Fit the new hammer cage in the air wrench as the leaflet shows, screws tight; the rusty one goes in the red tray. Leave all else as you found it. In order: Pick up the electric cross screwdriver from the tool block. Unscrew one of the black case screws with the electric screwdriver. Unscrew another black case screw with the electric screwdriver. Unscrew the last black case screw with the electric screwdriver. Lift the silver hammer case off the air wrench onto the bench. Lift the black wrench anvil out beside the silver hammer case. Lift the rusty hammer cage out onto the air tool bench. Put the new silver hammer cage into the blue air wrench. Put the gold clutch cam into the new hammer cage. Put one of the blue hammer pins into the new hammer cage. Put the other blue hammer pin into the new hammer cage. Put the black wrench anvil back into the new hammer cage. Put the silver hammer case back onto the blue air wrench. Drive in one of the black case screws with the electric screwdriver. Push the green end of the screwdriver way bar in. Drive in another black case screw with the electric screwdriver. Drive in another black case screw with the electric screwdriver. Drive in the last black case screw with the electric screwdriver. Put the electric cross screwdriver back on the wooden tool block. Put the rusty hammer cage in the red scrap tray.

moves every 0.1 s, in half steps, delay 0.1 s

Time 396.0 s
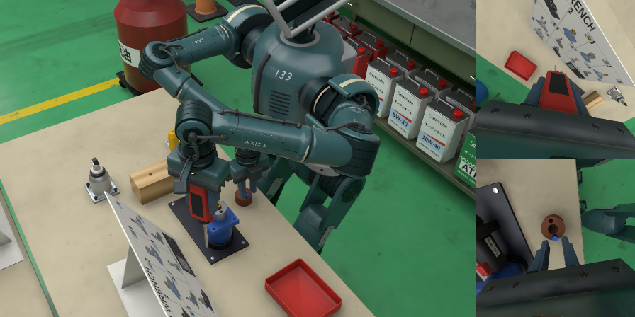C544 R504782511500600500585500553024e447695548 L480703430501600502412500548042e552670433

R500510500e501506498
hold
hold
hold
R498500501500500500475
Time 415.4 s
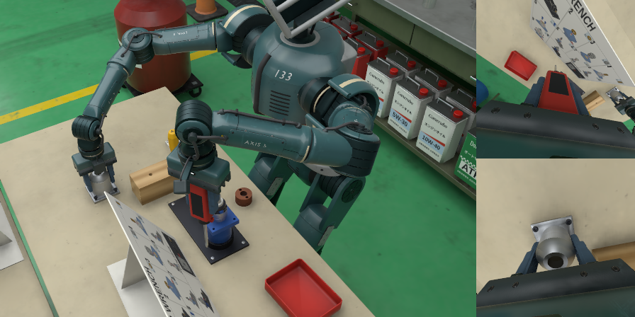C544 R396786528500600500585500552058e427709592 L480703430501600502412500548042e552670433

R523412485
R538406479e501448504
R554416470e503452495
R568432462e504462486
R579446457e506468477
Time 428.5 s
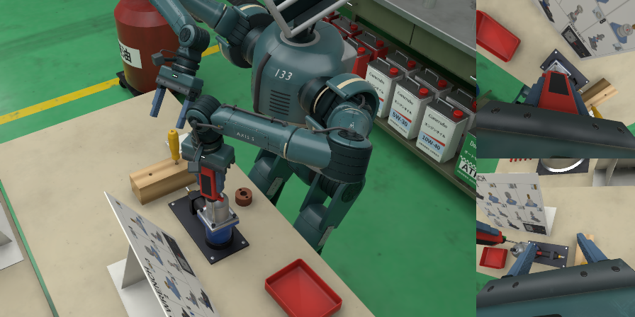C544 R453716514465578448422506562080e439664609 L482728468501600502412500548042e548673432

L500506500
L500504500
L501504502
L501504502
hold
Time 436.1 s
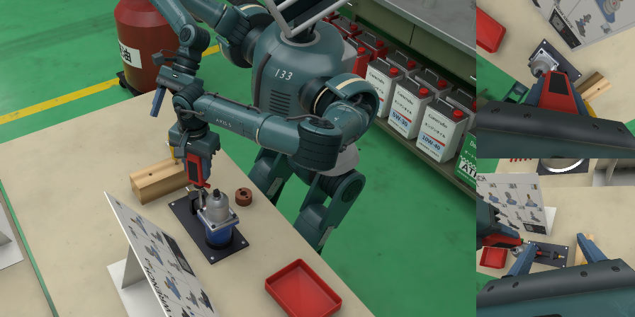C544 R453716514465577448422506562080e439664609 L473730481501600502412500548042e535671438

L502516499
L502518499
hold
L500518500
L500518500
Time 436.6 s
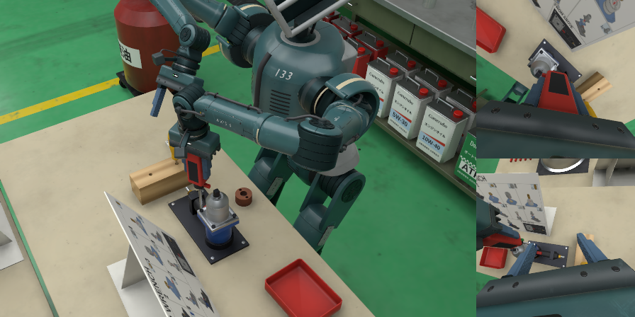C544 R453716514465577448422506562080e439664609 L473731481500600501412500548042e535671438

hold
L502518499
L502518499
hold
L500518500
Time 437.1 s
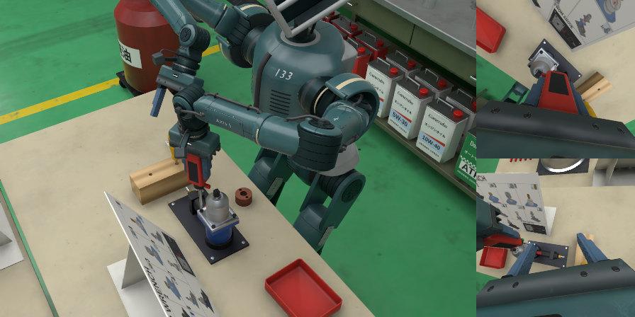C544 R453716514465577448422506562080e439664609 L473731482500600501412500548042e535671438

L500518500
hold
L502518499
L502518499
hold
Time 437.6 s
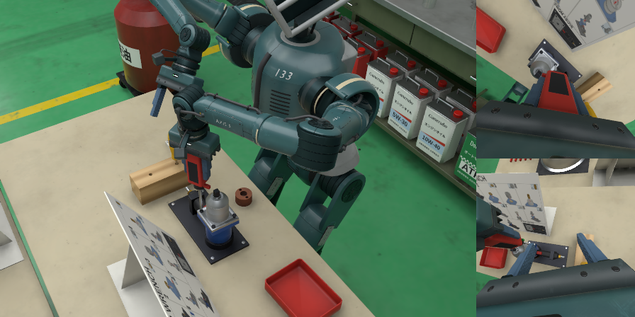C544 R453716514465577448422506562080e439664609 L473731482500600501412500548042e535671438

L500518500e501502498
Le498500501
hold
hold
hold
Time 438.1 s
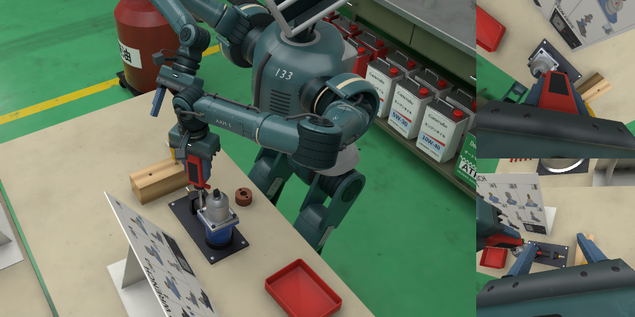C544 R453716514465577448422506562080e438664609 L473731482501600501411500546042e535671438

L502520499
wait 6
L500520500
hold
hold
L500498500
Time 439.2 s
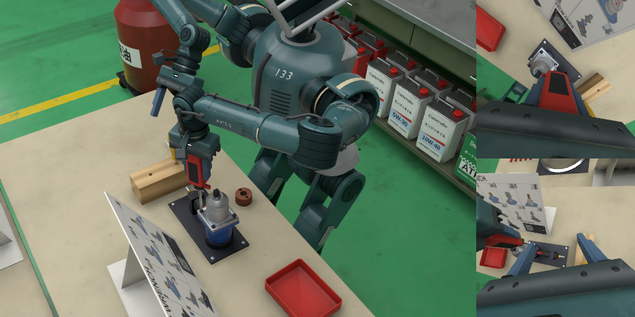C544 R453716514465577448422506562080e438664609 L473731482501600501411500546042e535671438

L500478500
L501472502502504499500
L504470507502504499500
L512470521
L523472537
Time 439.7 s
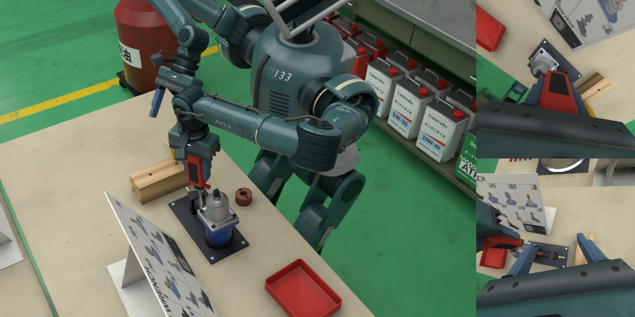C544 R452716513465578448422506562080e439664609 L473730482501600502412499547042e536671438

L540498538
L548502530
L549502517e526492495
L538502508e524494495
L521502500
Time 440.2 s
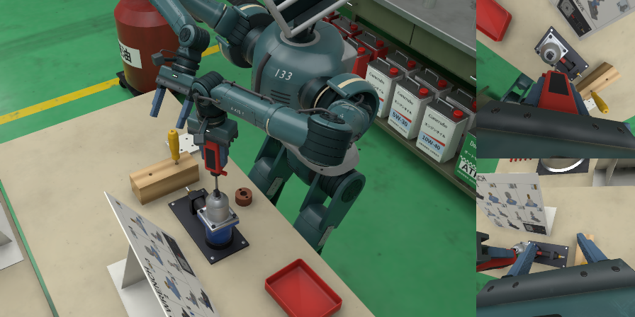C544 R453716514465578448422506562080e438664609 L485728490501600502412500548042e539668438

L510504497
L504504499
L500504500
L500508500
L500510500
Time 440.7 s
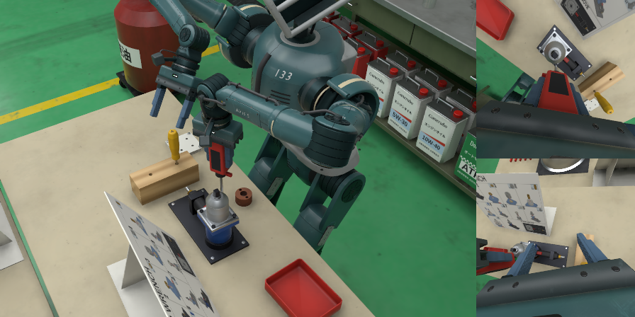C544 R453716514465577448422506562080e439664609 L486729490501600503412500548042e541668437

L501506502
L501508502
hold
L500510500
hold
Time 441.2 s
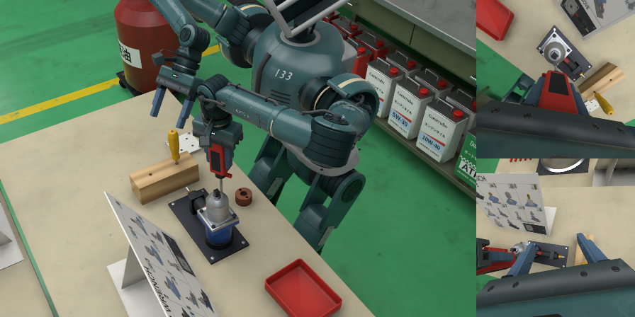C544 R453716514465577448422506562080e439664609 L486730490501600502412500548042e541668437

hold
hold
hold
hold
hold
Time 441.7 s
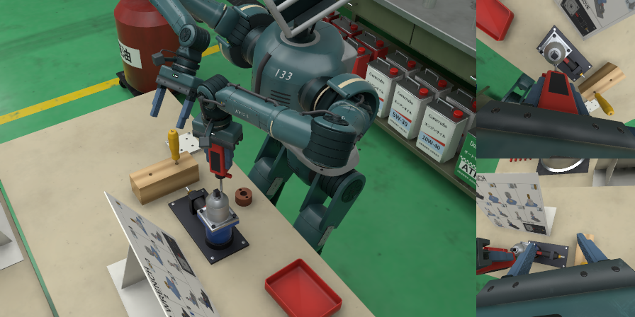C544 R453716514465577448422506562080e439664609 L486730490501600502412500548042e541668437

hold
L502510501
L502512501
L502514501
L502516501
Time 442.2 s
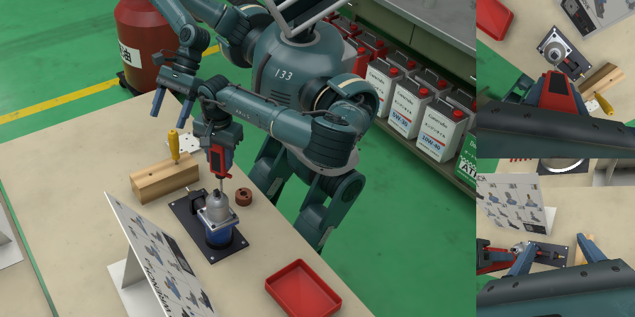C544 R453716514465577448422506562080e439664609 L486730490501600502412500548042e541668437

L502518501
hold
L502518499
hold
L501518502
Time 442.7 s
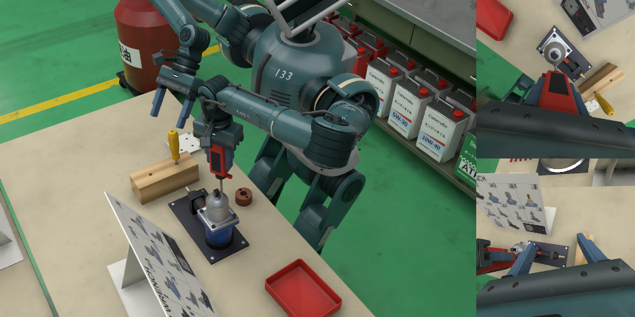C544 R453716514465577448422506562080e439664609 L487731490501600502412500548042e541668437

L501518502
hold
L502518499
hold
L502518501
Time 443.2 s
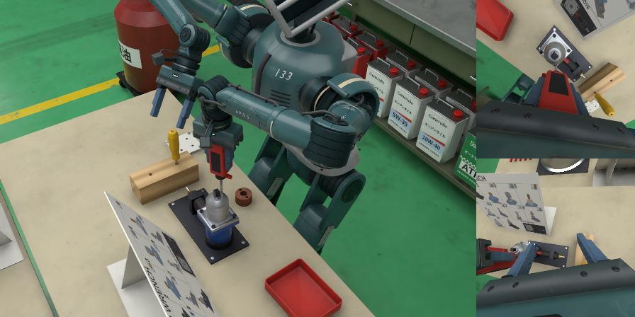C544 R453716514465577448422506562080e439664609 L486731490501600502412500548042e541669437

L502518501
hold
L502518501
hold
L500516500
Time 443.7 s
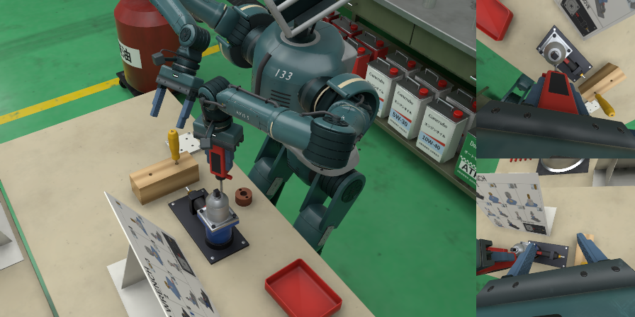C544 R453716514465577448422506562080e439664609 L487732490500600502412500547042e541669437

hold
L502518501
hold
hold
hold
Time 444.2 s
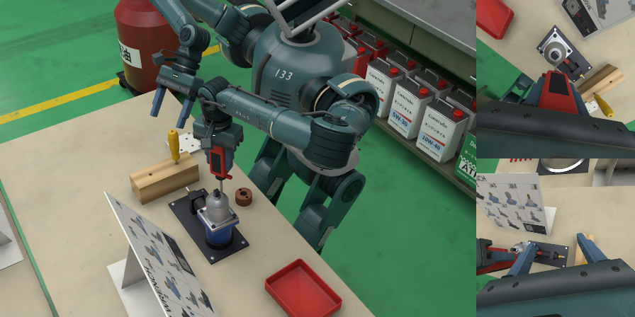C544 R453716514465577448422506562080e439664609 L486732490501600502411500545042e541669437

L502520501
hold
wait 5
L501498502
L500478500
L502472501
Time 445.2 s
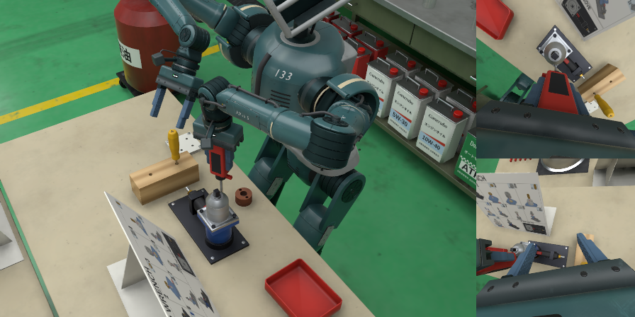C544 R453716514465578448422506562080e439664609 L486732490501600502411500546042e541669437

L508472500
L521472492502504499500
L536472481
L545472462e550500486
L540484449e550506486
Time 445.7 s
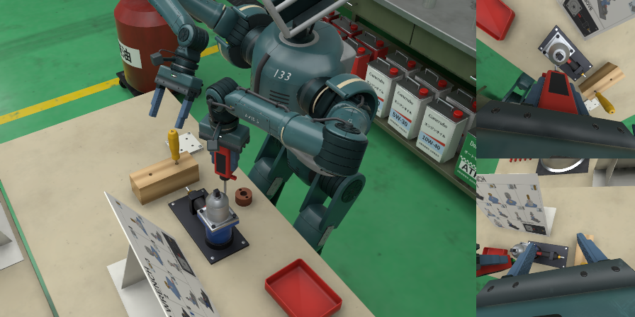C544 R452716514465577448422506562080e439664609 L491729487500600504412498547042e547670434

L517500451e542516486
L504504463
L500502479
L500502492
L499504496
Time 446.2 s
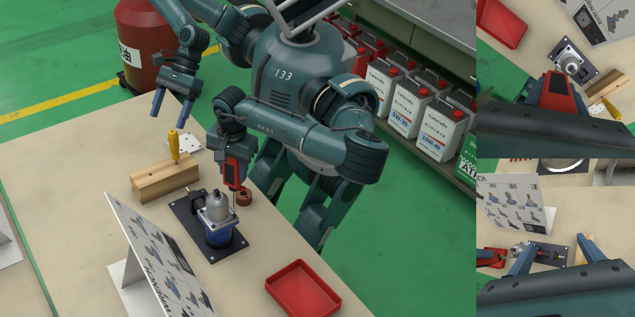C544 R453716514465578448422506562080e439664609 L495729477501600503412500548042e556673431

L499504498
L500506500
L501508502
L501508504
L501508502
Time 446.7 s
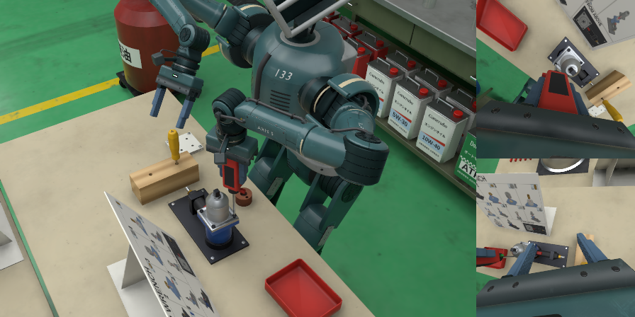C544 R453716514465577448422506562080e439664609 L495730477501600502412500548042e556673431

L501510502
L501512502
hold
hold
hold
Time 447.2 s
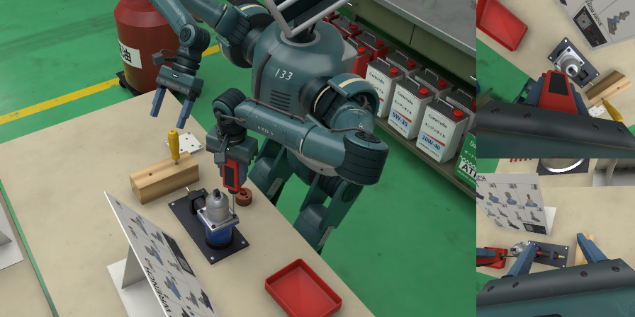C544 R453716514465577448422506562080e439664609 L495730477501600502412500548042e555674431

hold
hold
hold
hold
L501510502
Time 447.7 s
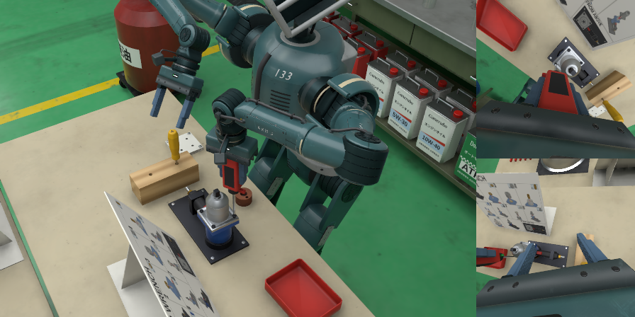C544 R453716514465577448422506562080e439664609 L495730477501600502412500548042e555674431

L501512502504500499500
hold
L501514502
L501516502
hold
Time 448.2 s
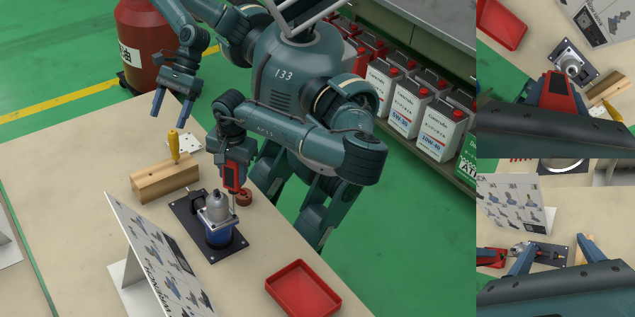C544 R453716514465577448422506562080e439664609 L495731477501600502412500547042e555674431

L501516502
hold
L502516501
hold
L501518502
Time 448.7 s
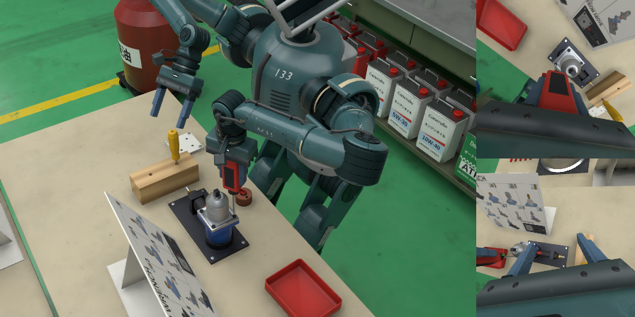C544 R453716514465577448422506562080e439664609 L495731476501600502412500547042e555674431

hold
hold
hold
hold
L503518503
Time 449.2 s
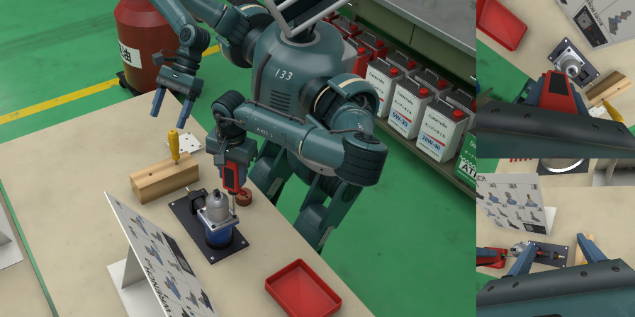C544 R453716514465577448422506562080e439664609 L495731476501600502412500547042e555674431

hold
hold
hold
L501518502
hold
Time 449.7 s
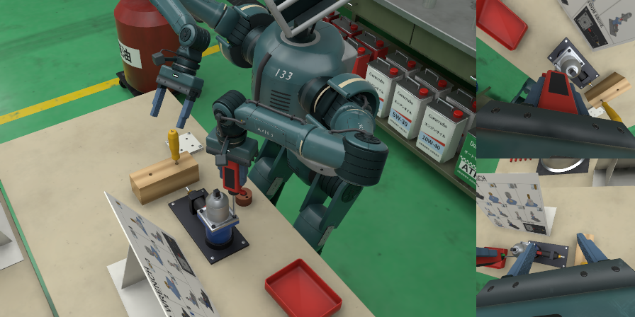C544 R453716514465577448422506562080e439664609 L495731477501600502411500545042e555674431

hold
hold
L501520502
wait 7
R505502524509502493500 L502500501
R512504549518502489500 L501476502
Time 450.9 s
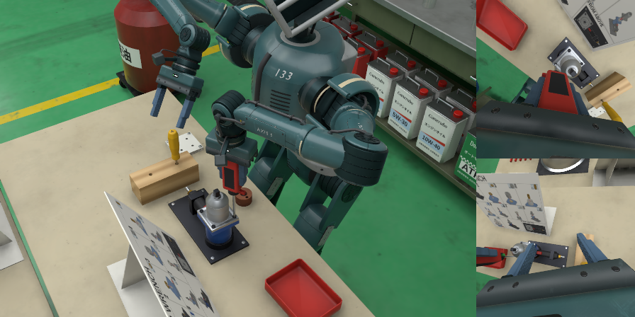C544 R453716514465577448422506562080e439664609 L495731477501600502411500546042e555674431

R520504569523502485500 L501440502
R528502584526502482500 L499400504e506462515
R530502589528502482500 L497390505499502498500e500454521
R525506587529502479500 L489396505499502498500e492456523
R525506587529502479500 L477412515500504500500e477460527
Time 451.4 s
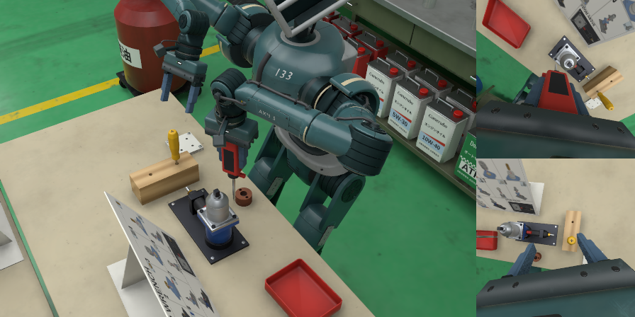C544 R459717533476591466424504564080e440665619 L495714477501600503412500548042e556668434

R527504588529502479500 L465432529500508500500e459462530
R527504588532502480500 L442466546500514500500e433470536
R526502584530502481500 L423498559500518500500e416478541
R522502571525502485500 L417524565500520500500
R515502554520502488500 L419536565501520502500
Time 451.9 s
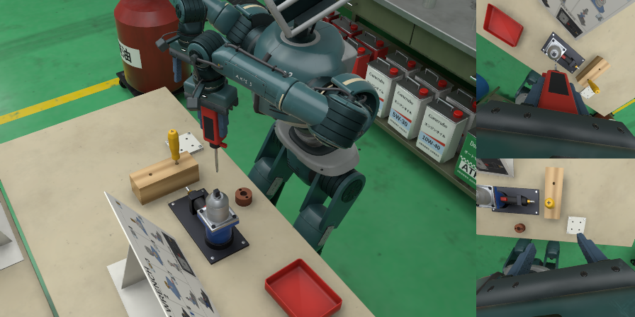C544 R466718556494599491425501566080e443668630 L482701487503600504418500557042e542659443

R508502529510502493500 L422544562501520502500
L422548562501520502500
L422550562501518502500e420518554
R500500500 L422552562501518502500e423520559
L422552562501518502500e426528563
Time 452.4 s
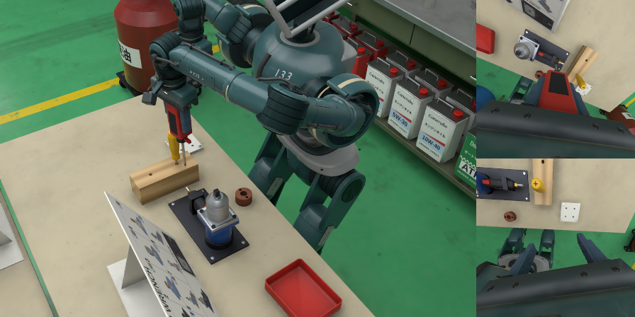C544 R468718563500600500426500567080e443670633 L461712504503600503429500571042e518662456

L422550562501518502500e427536566
L421550560501518502500e432540574
L425548559501518502500e438542576
L437542549499516502500e451538570
L452532537499512502500e466530557
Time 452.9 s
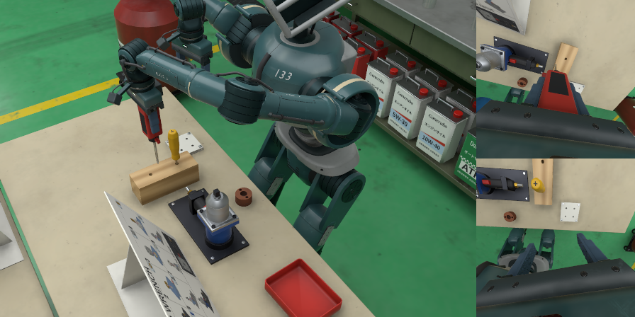C544 R468718563500600500426500567080e443670633 L440726521504600503443500582042e499672475

L474516518501506502500
L490504503
hold
hold
L504522501
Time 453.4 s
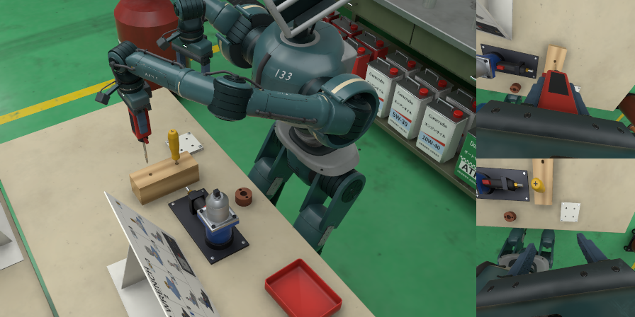C544 R468718563500600500426500567080e443670633 L433730526503600503448499585042e495676483

L509544502
L506546500
L502534499
L501528502
L502528501
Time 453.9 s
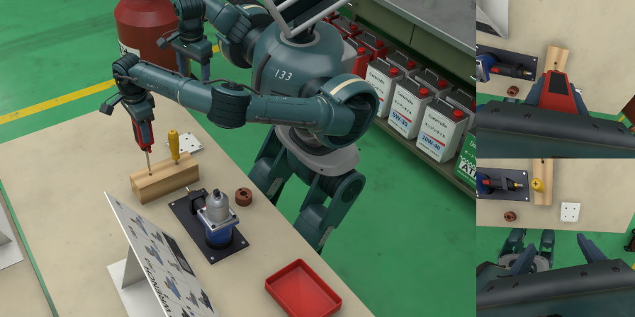C544 R468718563500600500426500567080e443670633 L434739526503600503447499585042e494680481

L502536499e496510499
L500546500
L501552502
L501552502
L500540500
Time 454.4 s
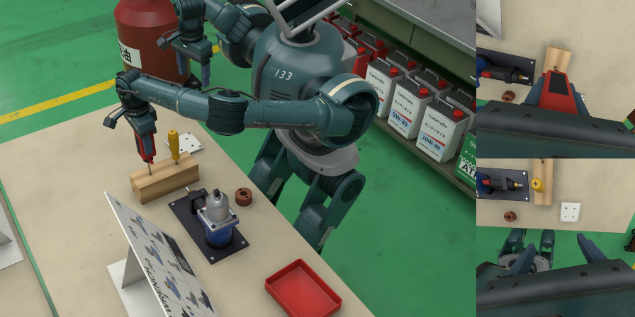C544 R468718563500600500426500567080e443670633 L434751526503600502447499585042e492685480

L500526500
L500510500
hold
hold
L500498500
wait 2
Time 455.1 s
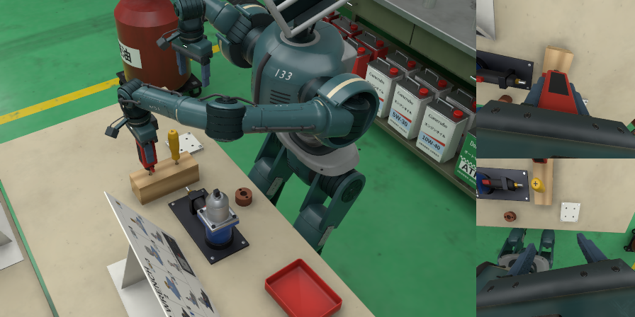C544 R468718563500600500426500567080e443670633 L434757526503600502447499585042e492688480

hold
L500500500500500500524
hold
hold
hold
hold
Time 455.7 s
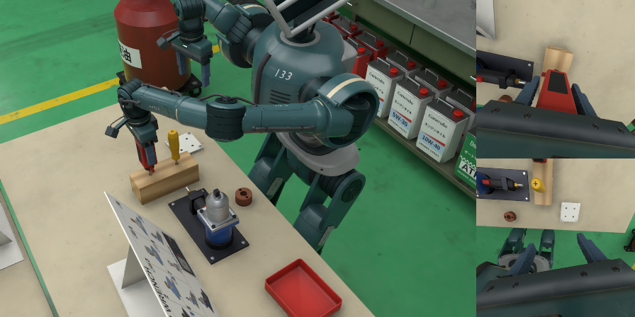C544 R468718563500600500426500567080e443670633 L434757526503600502447499585065e492688480

hold
L500498500
L500478500
L500450500
L500422500
L500404500e510454507
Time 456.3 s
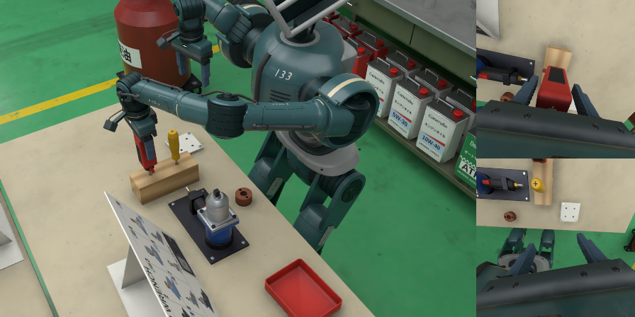C544 R468718563500600500426500567080e443670633 L434750526503600502447499585066e492686480

L501398498e512450511
R502502499500500500488 L505402495e515454508
R511518487500494500500 L519424480e520462484
R522540469502486499500 L536452459e530468454
R532562453502478499500 L555478438e542474428
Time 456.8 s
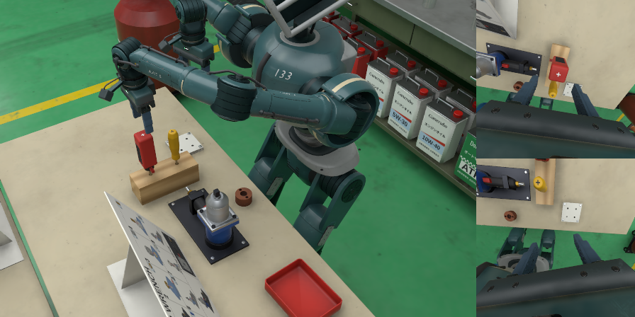C544 R470721561500600500424500565068e442670631 L437726524503600502448499585066e496674480

R538574445502474499500 L566492427e552482412
R544578442499474498500 L572498423e558488413
R544578442499474498500 L572498423499500498500e564492417
R544578442499472498500 L572500423e568496424
R543580440499472498500 L571500421e573498429
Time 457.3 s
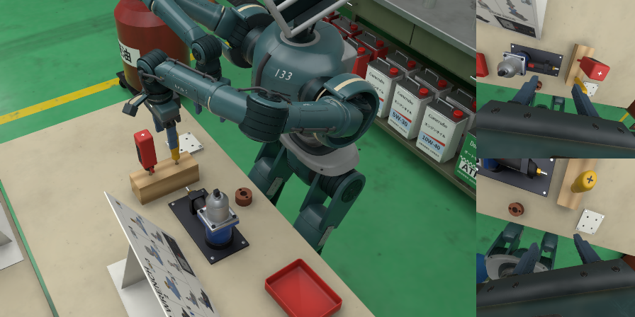C544 R480741546500600502411499545068e436668605 L455723504502600502447499585066e511669457

R543580440499474498500 L573500421
R543578440500474500500 L572500423
R544578442500472500500 L572500423
R544580442499472498500 L572498423e588512450
R541580440499474498500 L572498423e590514458
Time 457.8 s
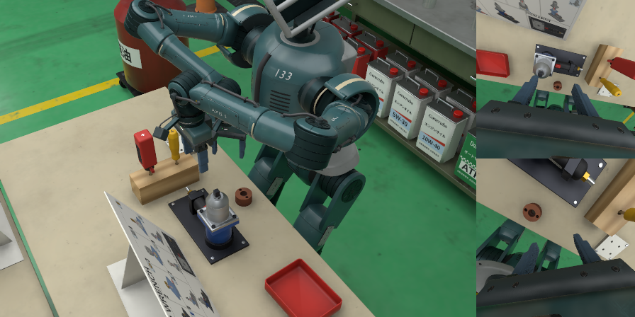C544 R492763530500600504402499521068e437677572 L475723482503600502447499585066e533671439

R539578441498474501500 L570500426e590520464
R536566450498478501500 L559500435e577522472
R527552463500484500500 L546498449e559518481
R512532478499490498500 L525498472e533510491
R504512491
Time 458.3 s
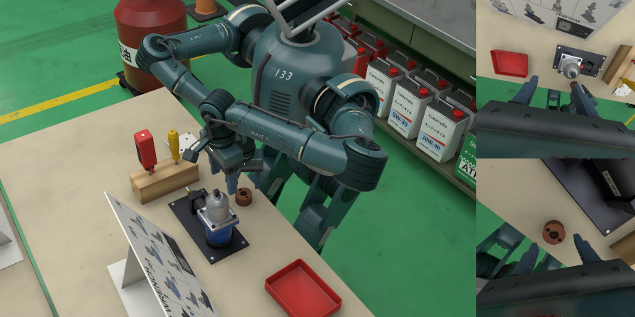C544 R501781517500600504400500501068e445691551 L490723465503600503447499585066e555676430

L500500500
hold
R500500500
R500516500
R501536498
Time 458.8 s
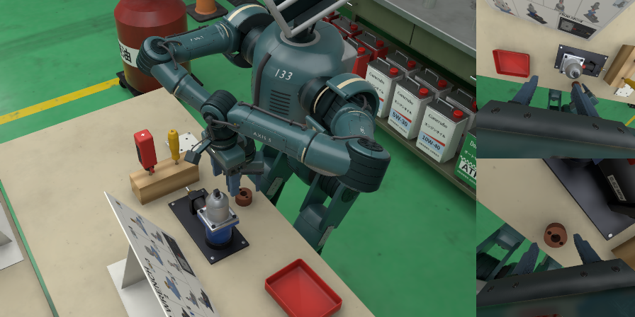C544 R501782516500600504400500500068e445692550 L491723465503600502447500585066e556676430

R501544498
R501542498
R500528500
R500512500
hold
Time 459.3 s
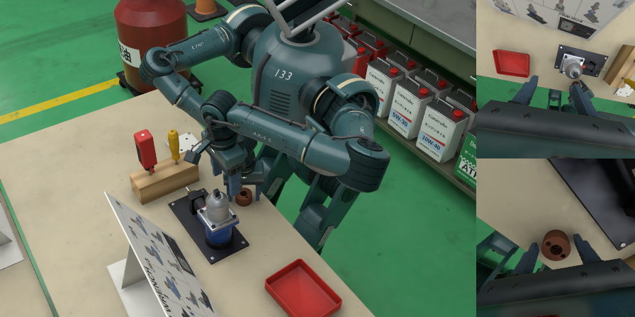C544 R501791516500600504400500500068e447699548 L491723465503600502447500585066e556676430

hold
R500500500500500500466
hold
hold
hold
hold
